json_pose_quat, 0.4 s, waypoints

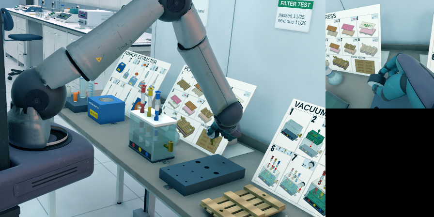R 628 -110 920, 19 71 -68, 97 -26 0, 5, tips 15 32 124, 17 59 125, 6 44 65, -10 40 58, -21 40 52. Base. Camera -375 -707 1340, 74 61 -29, 65 -76 7
{"arm": {"position": [0.628, -0.110, 0.920], "rotation": [0.242, -0.727, -0.559, -0.317], "gripper": 0.005, "thumb": [0.015, 0.032, 0.124], "index": [0.017, 0.059, 0.125], "middle": [0.006, 0.044, 0.065], "ring": [-0.010, 0.040, 0.058], "little": [-0.021, 0.040, 0.052]}, "base": [0.000, 0.000, 0.000]}

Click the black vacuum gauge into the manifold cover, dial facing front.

{"arm": {"position": [0.575, -0.016, 0.947], "rotation": [0.244, -0.726, -0.559, -0.316], "gripper": 0.000, "thumb": [0.017, 0.048, 0.118], "index": [0.019, 0.043, 0.119], "middle": [0.006, 0.045, 0.062], "ring": [-0.010, 0.042, 0.056], "little": [-0.021, 0.041, 0.051]}}
